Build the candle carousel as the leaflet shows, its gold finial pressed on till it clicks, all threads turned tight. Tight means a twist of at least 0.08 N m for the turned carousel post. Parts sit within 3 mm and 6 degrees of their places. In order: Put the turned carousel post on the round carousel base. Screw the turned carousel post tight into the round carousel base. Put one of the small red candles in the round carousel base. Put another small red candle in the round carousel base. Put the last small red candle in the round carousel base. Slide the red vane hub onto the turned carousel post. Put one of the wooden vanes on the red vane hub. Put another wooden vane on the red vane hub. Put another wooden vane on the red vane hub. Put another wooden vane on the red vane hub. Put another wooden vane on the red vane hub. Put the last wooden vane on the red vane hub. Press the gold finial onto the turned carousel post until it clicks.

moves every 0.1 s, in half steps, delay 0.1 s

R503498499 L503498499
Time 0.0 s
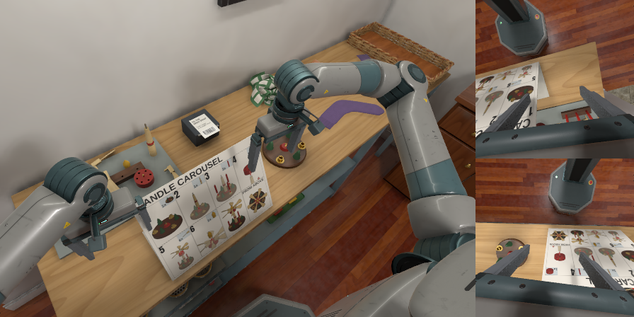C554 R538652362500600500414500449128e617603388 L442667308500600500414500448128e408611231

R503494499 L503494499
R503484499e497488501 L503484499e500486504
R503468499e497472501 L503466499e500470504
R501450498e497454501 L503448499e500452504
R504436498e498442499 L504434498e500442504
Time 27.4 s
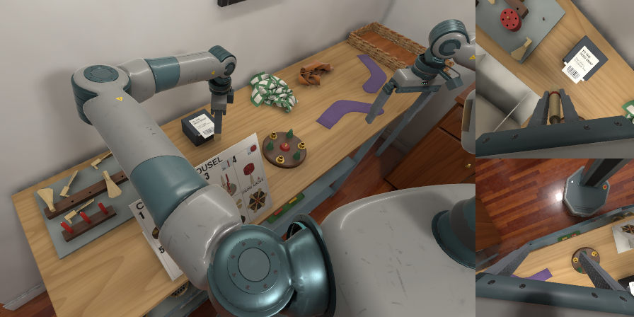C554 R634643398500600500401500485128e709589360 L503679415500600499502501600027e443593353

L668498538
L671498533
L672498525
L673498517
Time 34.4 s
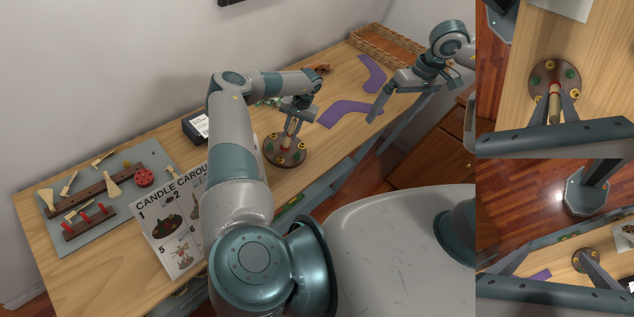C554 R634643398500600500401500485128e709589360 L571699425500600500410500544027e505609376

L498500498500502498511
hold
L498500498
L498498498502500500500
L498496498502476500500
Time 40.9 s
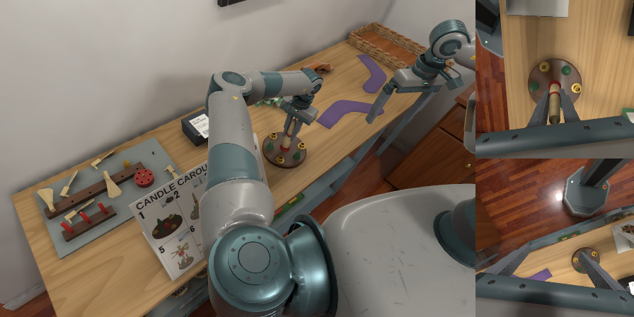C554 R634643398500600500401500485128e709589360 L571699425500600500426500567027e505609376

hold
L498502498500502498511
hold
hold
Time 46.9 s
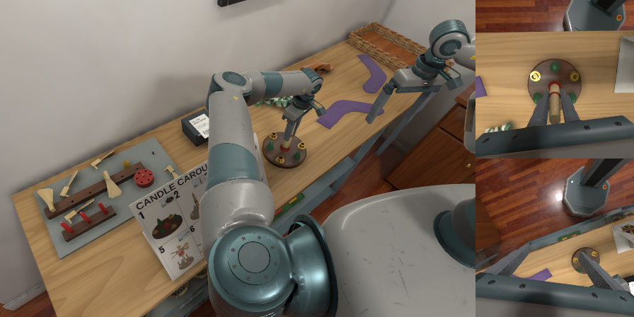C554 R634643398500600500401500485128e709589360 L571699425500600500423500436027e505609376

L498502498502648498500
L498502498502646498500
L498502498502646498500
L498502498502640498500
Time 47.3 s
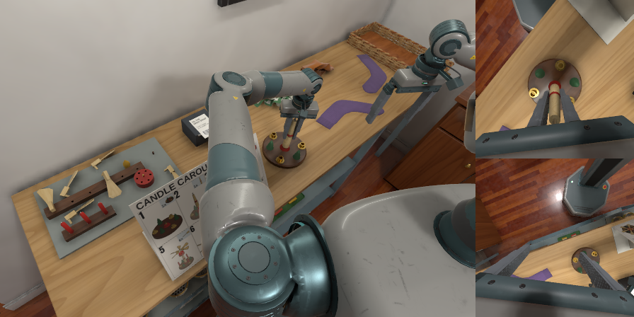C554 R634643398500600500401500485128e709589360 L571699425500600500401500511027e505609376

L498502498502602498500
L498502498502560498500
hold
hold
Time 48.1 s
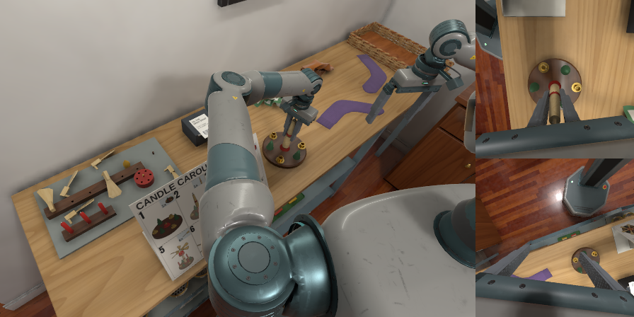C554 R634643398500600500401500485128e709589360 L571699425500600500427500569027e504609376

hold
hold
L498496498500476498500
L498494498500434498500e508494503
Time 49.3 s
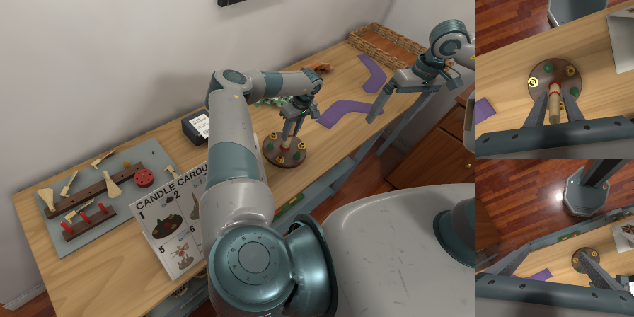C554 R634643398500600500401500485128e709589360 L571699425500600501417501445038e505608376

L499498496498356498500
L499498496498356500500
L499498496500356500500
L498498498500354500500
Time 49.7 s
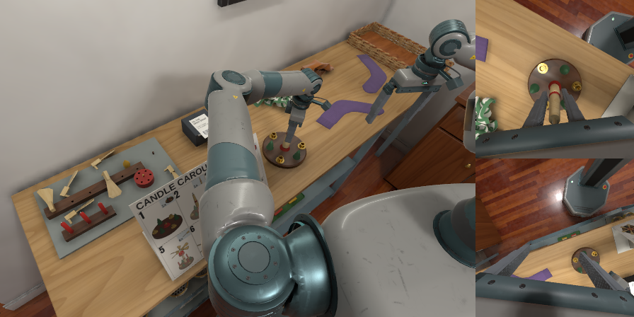C554 R634643398500600500401500485128e709589360 L571699425501600500481500402038e504608376

L498498498500354500500
L498498498500354498500
L498498498500354498500
L498498498500354498500
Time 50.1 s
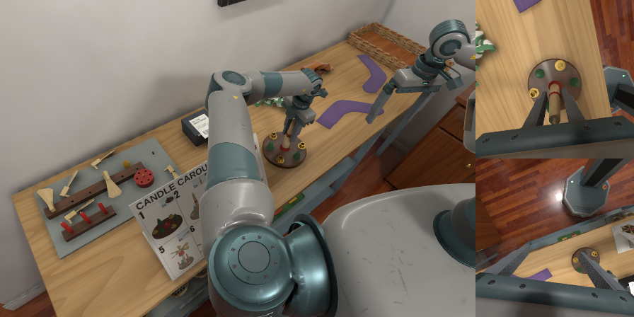C554 R634643398500600500401500485128e709589360 L571699425500600500557500418038e504608376

L498498498500356500500
L498498498498356500500
L498498498498356500500e506498499
L499496496500354500500
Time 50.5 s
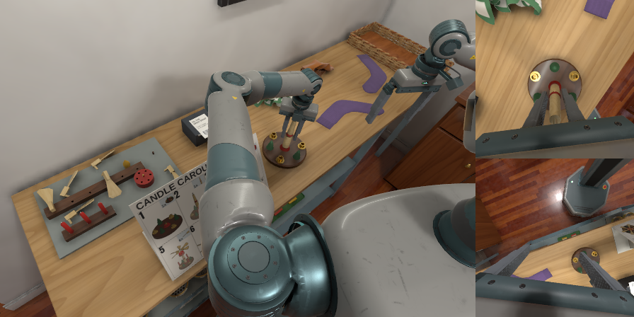C554 R634643398500600500401500485128e709589360 L571699425500600500599500483038e504609376

L498496498500354500500
L499496496500354500500
L498498498500356500500
L498498498500356500500
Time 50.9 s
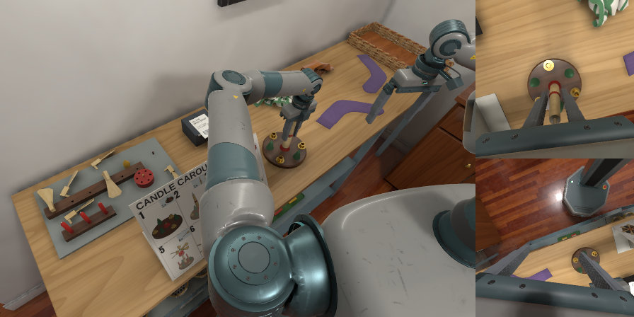C554 R634643398500600500401500485128e709589360 L571699425500600500581499559038e504608376

L498498498500378500500
L498498498500420498500
L499498496500462498481
hold
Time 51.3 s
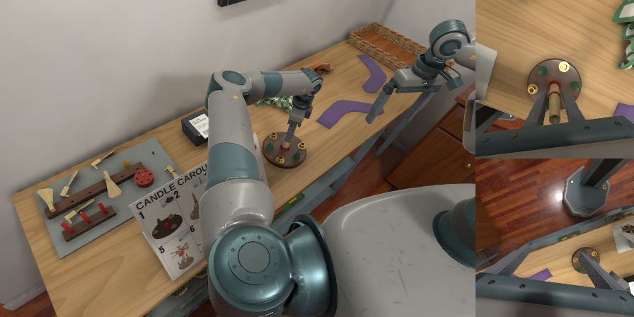C554 R634643398500600500401500485128e709589360 L571699425500600501532499595038e504608376

L499498496500496500500
L498498498
L498500498500524500500
L498502498500566500500
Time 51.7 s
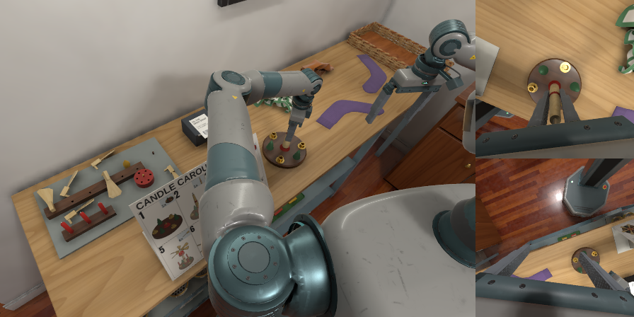C554 R634643398500600500401500485128e709589360 L571699425501600501529499596027e504608376

L498504498500606500500
L498504498500632500500
L498504498502642500500
L498504498502646500500
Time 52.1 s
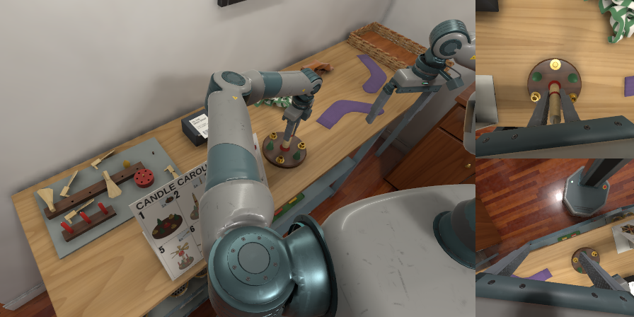C554 R634643398500600500401500485128e709589360 L571699425501600500574499567027e504609376

L498504498502646500500
L498504498502646500500
L498504498502646500500
L498504498502646500500
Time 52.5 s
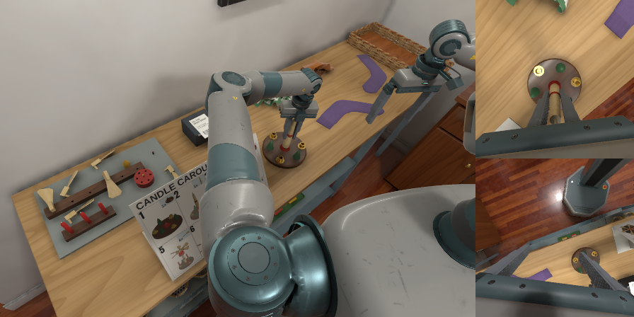C554 R634643398500600500401500485128e709589360 L571699425501600500600499494027e504609376

L498504498504646501500
L498504498504646501500
L498504498502646500500
L498504498502646500500
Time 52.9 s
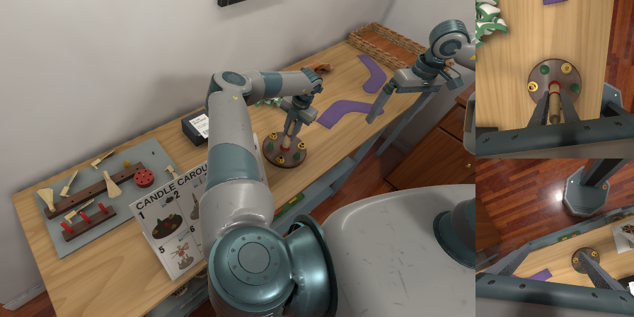C554 R634643398500600500401500485128e709589360 L571699425500600500565500424027e505609376

L498504498502646500500
L498504498502646500500
L498504498502646500500
L498502498502646500500
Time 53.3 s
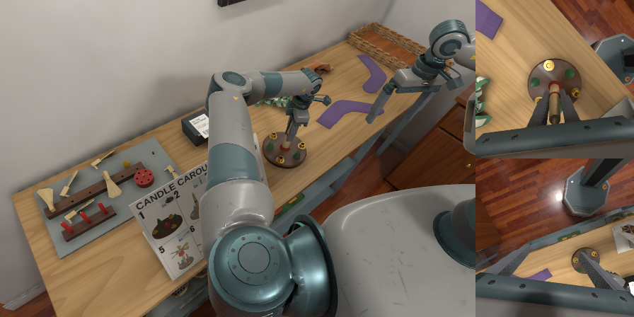C554 R634643398500600500401500485128e709589360 L571699425500600500492500400027e505609376

L498502498502648500500
L498502498502648500500
L498502498502646498500
L498502498502646498500
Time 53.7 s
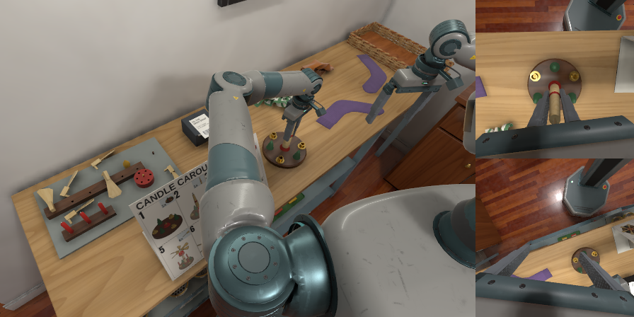C554 R634643398500600500401500485128e709589360 L571699425500600500423500436027e505609376

L498502498502646498500
L498502498502646498500
L498502498502646498500
L498502498502646498500
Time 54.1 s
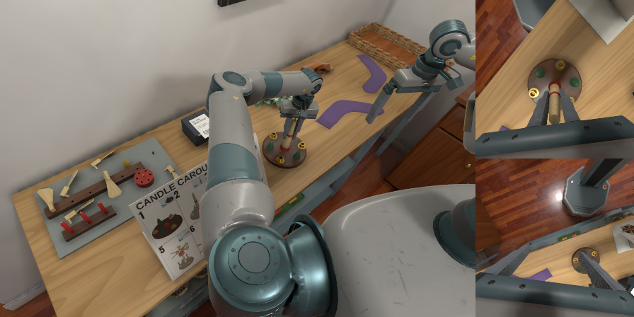C554 R634643398500600500401500485128e709589360 L571699425500600500401500510027e505609376

L498502498502624498500
L498502498502580498500
hold
hold
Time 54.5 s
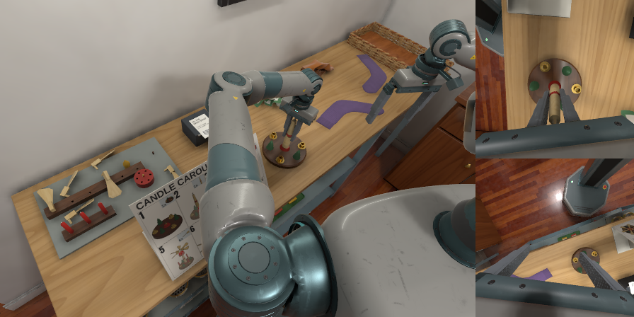C554 R634643398500600500401500485128e709589360 L571699425500600500425500566027e505609376

hold
L498502498500502500500
hold
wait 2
L498502498500500500511
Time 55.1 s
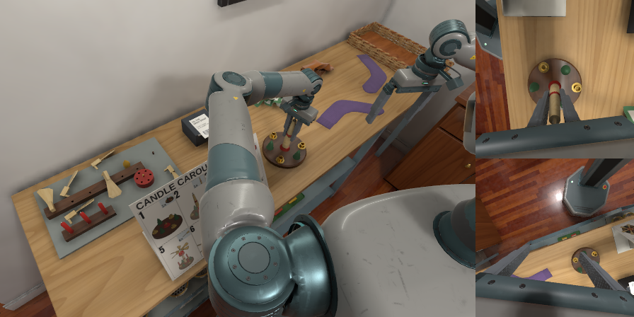C554 R634643398500600500401500485128e709589360 L571699425500600500427500569027e505609376

hold
hold
hold
L499496496502494498500
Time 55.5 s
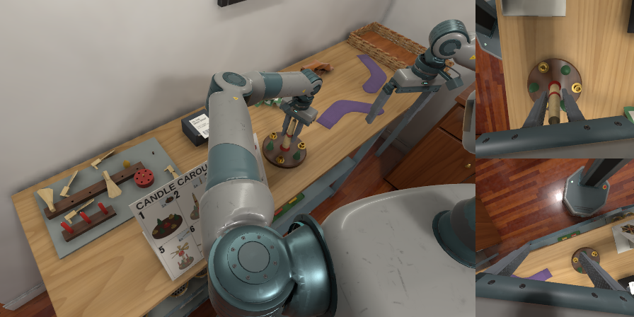C554 R634643398500600500401500485128e709589360 L571700425500600500427500569038e505609376

L499494496500456498500e502496500
L498494498500414498500
L498494498500378500500
L498496498500362500500
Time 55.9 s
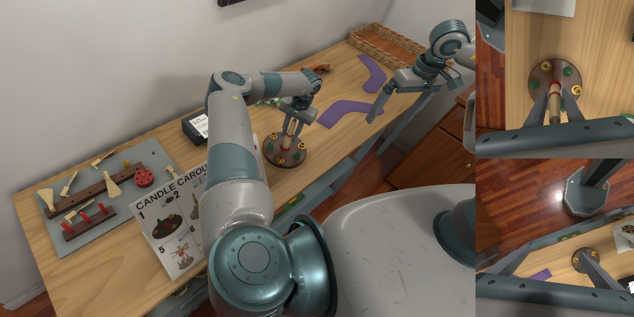C554 R634643398500600500401500485128e709589360 L571700425501600500416501554038e504608376

L498498498500356500500
L498498498498356500500
L496498497498356498500
L499498496498354498500
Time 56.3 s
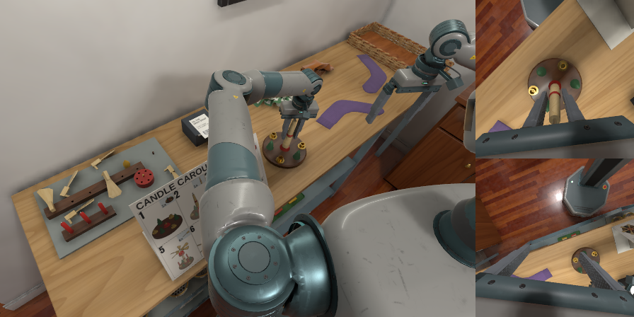C554 R634643398500600500401500485128e709589360 L571700425500600501402500481038e505608376

L499498496500354498500
L499498496500354500500
L498498498500356500500
L498498498498356500500
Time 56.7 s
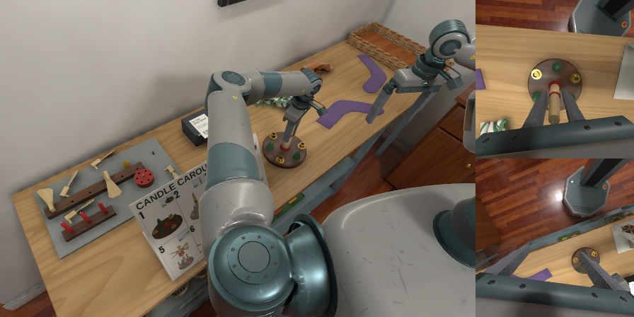C554 R634643398500600500401500485128e709589360 L571700425501600500445501416038e504609376

L498498498500354498500e510498503
L498498498500354498500
L498496498500354500500
L498498498500356500500
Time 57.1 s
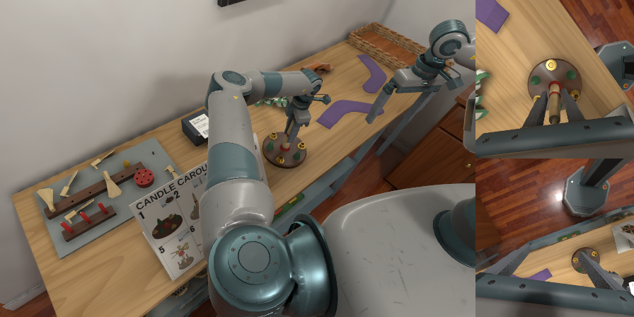C554 R634643398500600500401500485128e709589360 L571700425501600500521500402038e504608376

L498498498500356500500
L498498498500354498500
L499498496500354498500
L498498498500354498500
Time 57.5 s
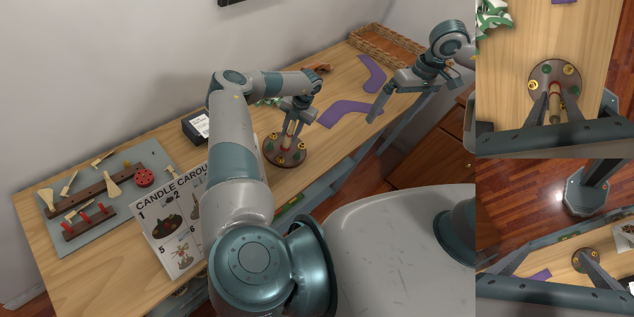C554 R634643398500600500401500485128e709589360 L571700425500600500585500447038e505608376

L499498496498356500500
L498498498498356500500
L499498496498354500500
L498498498500354500500
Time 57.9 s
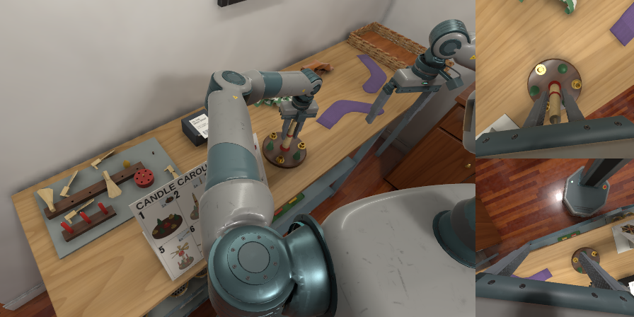C554 R634643398500600500401500485128e709589360 L571700425501600500597499523038e504609376

L498498498500354500500
L498496498500362500500
L498496498500400500500
L498498498500442500481
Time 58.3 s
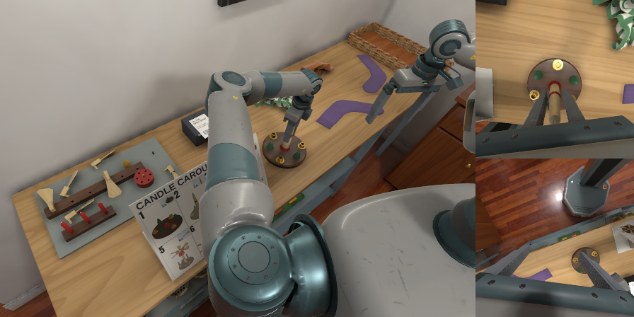C554 R634643398500600500401500485128e709589360 L571700425500600500552499586038e504609376

hold
L499498496
hold
L498498498500508500500
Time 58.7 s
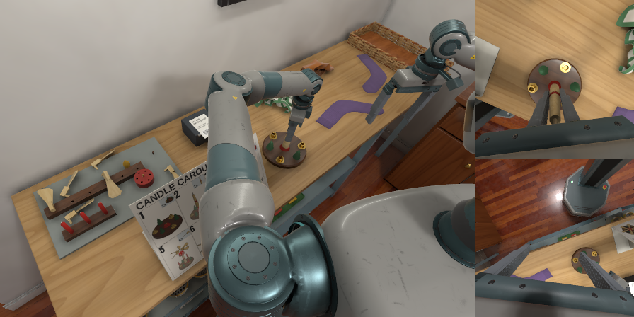C554 R634643398500600500401500485128e709589360 L571699425500600500529500596027e505609376

L498502498500544500500
L498504498500586500500
L498504498500622500500
L498504498500638500500
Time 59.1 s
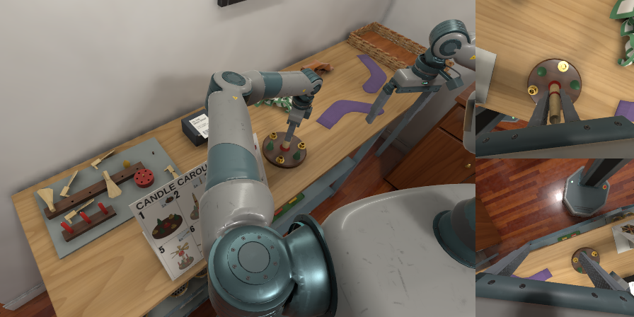C554 R634643398500600500401500485128e709589360 L571699425500600500545500589027e505609376

L498504498502644500500
L499504496502646500500
L499504496502646500500
L498504498502646500500
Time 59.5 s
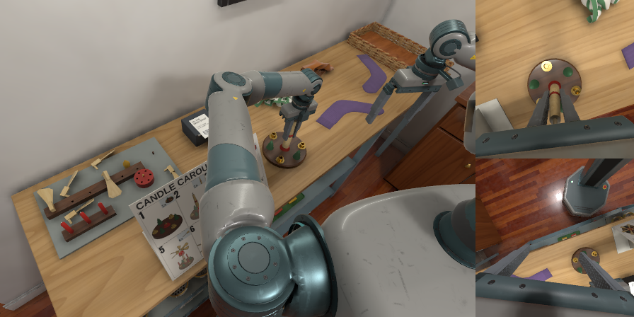C554 R634643398500600500401500485128e709589360 L571700425500600500594499533027e505609376

L498504498502646500500
L498504498502646500500
L498504498502646500500
L498504498502646500500
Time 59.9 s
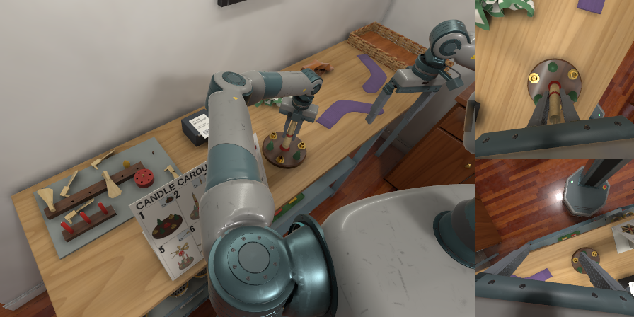C554 R634643398500600500401500485128e709589360 L571700425500600500590500456027e505609376

L498504498502646500500
L498504498502646500500
L498504498502646500500
L496504497502646500500
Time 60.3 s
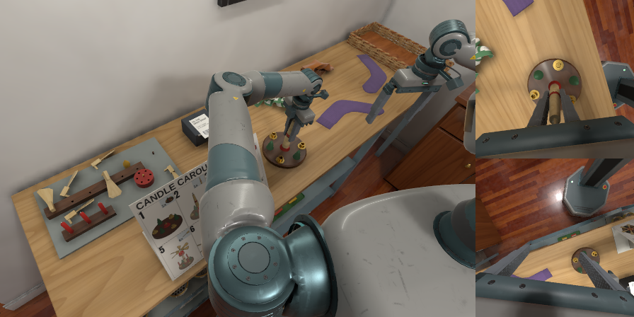C554 R634643398500600500401500485128e709589360 L571700425500600500532500405027e505609376

L496504497502646500500
L498502498502646500500
L498502498502646500500
L498504498502646500500
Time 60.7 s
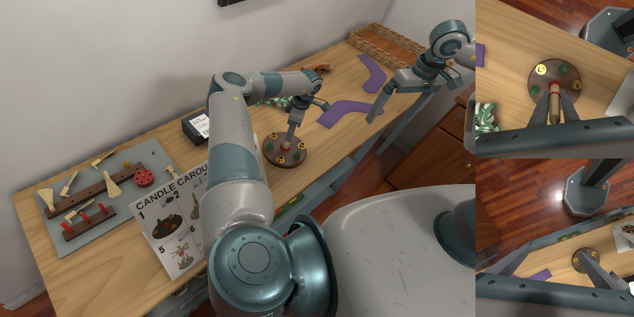C554 R634643398500600500401500485128e709589360 L571700425500600500455500411027e505609376

L498506498502636498500
L498510498502626498500
L498510498502616498500
L498510498502612498500
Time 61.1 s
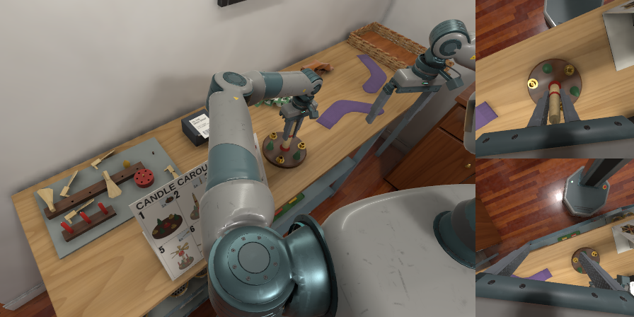C554 R634643398500600500401500485128e709589360 L571700425500600500406500466027e505609376

L498510498502612500500
L498510498502612500500
L498510498502612500500
L498508498500606500500
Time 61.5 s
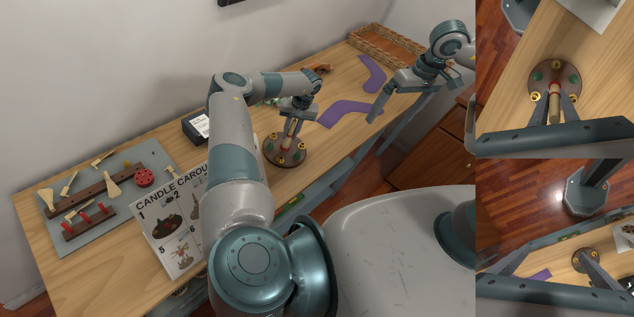C554 R634643398500600500401500485128e709589360 L571700425500600500403500525027e505609376

L499508496500580500500
L497506496500548500500
L497506496
hold
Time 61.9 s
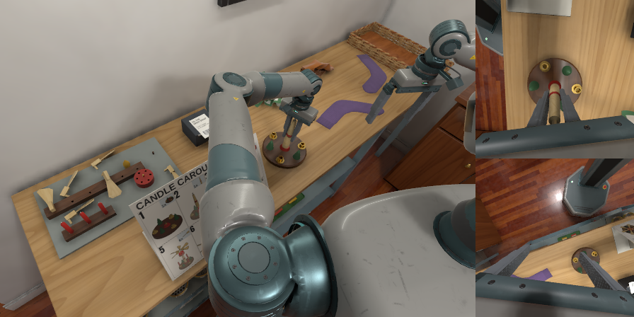C554 R634643398500600500401500485128e709589360 L571700425500600500424500565027e505609376

hold
hold
L497506496500504500519
hold
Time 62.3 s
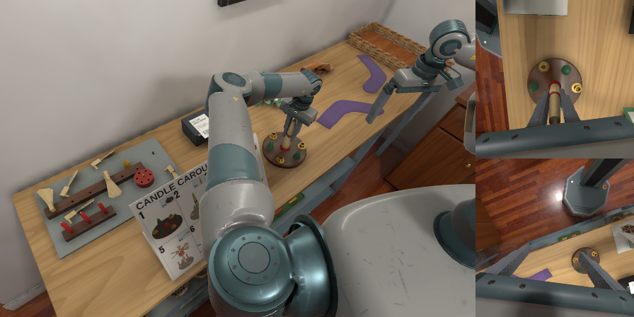C554 R634643398500600500401500485128e709589360 L571700425501600501426500567027e505609376

hold
hold
L498482498
L498458498
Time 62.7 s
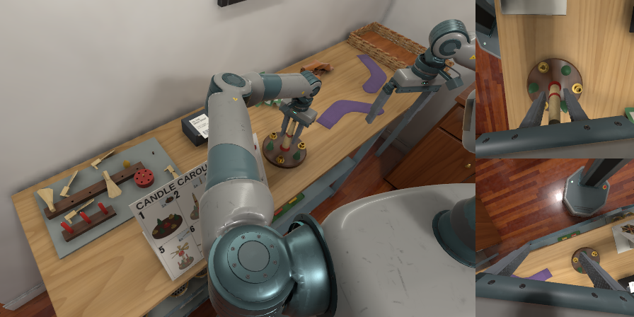C554 R634643398500600500401500485128e709589360 L571701425501600500427500568046e505610376

L498426498e495454505
L498392498e495430507
L498368498e489418505
L498354498
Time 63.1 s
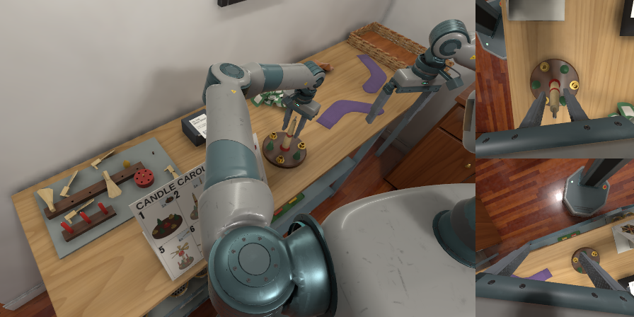C554 R634643398500600500401500485128e709589360 L571690425501600501427500568046e503604376

L483360494500494500490
L455374492498486500500
L415408489498474500500
L375450485498460500500
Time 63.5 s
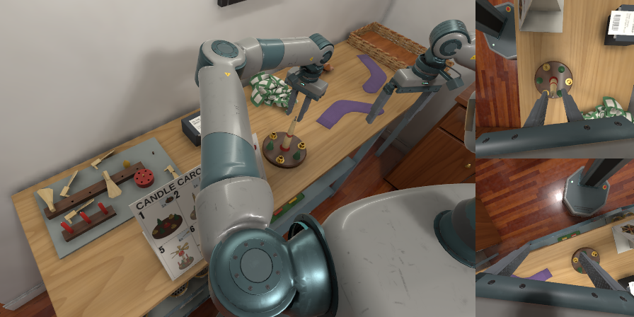C554 R634643398500600500401500485128e709589360 L568669425501600501424500565036e499590376

L345486481498452500500
L331508482498446500500
L327516479498444500500
L328520475498444500500e372504449
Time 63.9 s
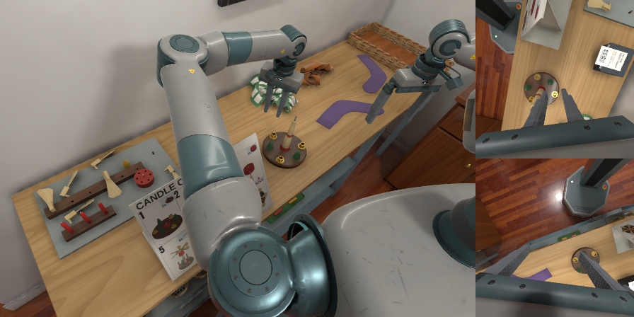C554 R634643398500600500401500485128e709589360 L544666423501600501410500544036e479586372

L331522466500442500500
L333522452500442500500
L339522434500442500500
L346522417498444500500
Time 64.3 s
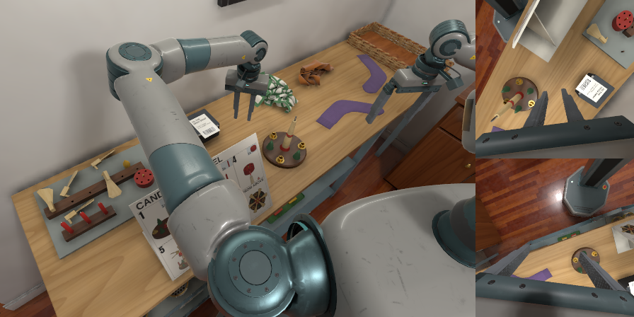C554 R634643398500600500401500485128e709589360 L518669418501600501401501513036e457586363

L351522406498444500500e380506403
L356522400498444500500e387502396
L358520399498444502500e392506389
L358522397498444502500e400512384
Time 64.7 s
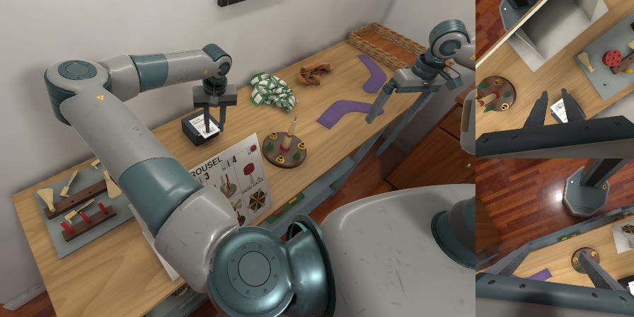C554 R634643398500600500401500485128e709589360 L494673404501600501402501482036e436587347

L358520398498444500500e404514374
L358522399498444500500e412514369
L358520400498444500500
L358522399498444500500
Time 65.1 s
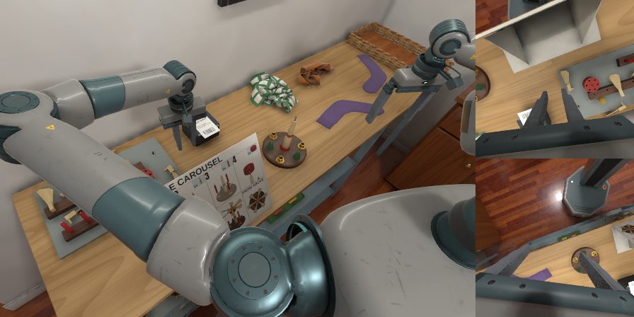C554 R634643398500600500401500485128e709589360 L471676389501600501412501453036e420589327

L358522399498444500500
L358522399500444502500
L358522398500444502500
L358522399500444502500
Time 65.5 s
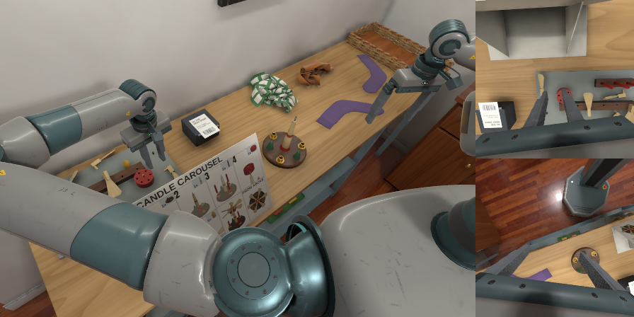C554 R634643398500600500401500485128e709589360 L448680373501600501430501428036e408592303

L358520399498442500500
L358520399498442500500
L364524401498446502500
L373530409500450502500
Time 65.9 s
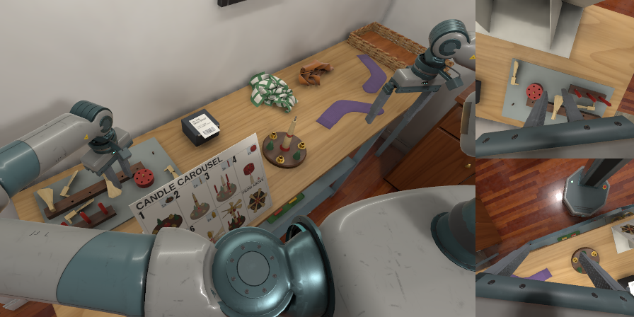C554 R634643398500600500401500485128e709589360 L426684358501600500456501410036e404595280

L399540426500460502500
L434552451500472502500
L465550475
L487534490
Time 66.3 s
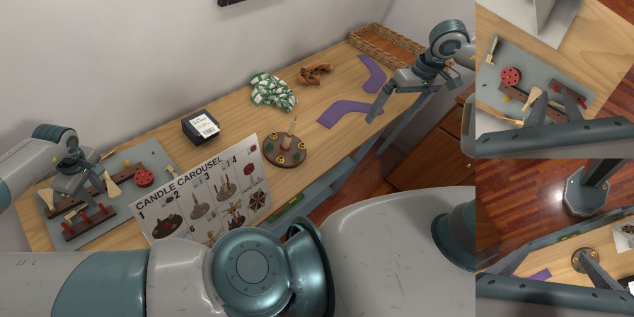C554 R634643398500600500401500485128e709589360 L410691347501600500476500403036e403597266

hold
hold
hold
hold
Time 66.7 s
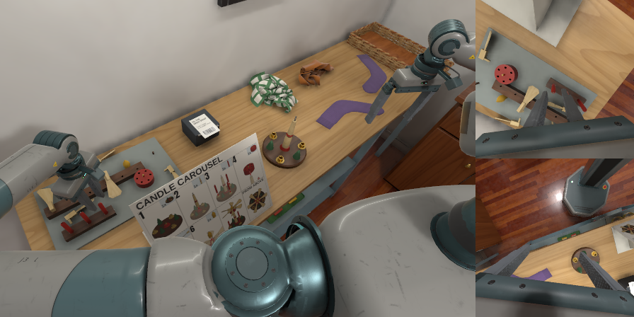C554 R634643398500600500401500485128e709589360 L409694347500600500477500403036e403597266

hold
L502498498
L504498499
L506498499
L506498499
hold
